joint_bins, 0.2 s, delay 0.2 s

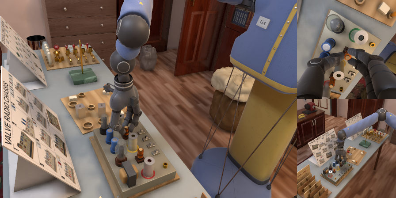R joints 103 10 -117 81 -69 19 -43, 834 33 101, -6 -1 -100, -91 -41 6, 6, tips 0 -16 176, 15 12 177, -15 14 178. Torso joints 691. Base. Camera 1089 617 651, -42 -72 -55, -89 46 8

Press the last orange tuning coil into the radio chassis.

128 128 128 127 128 128 128 0 128 132 125 128 125 127 128 127 127 128 128 128 128
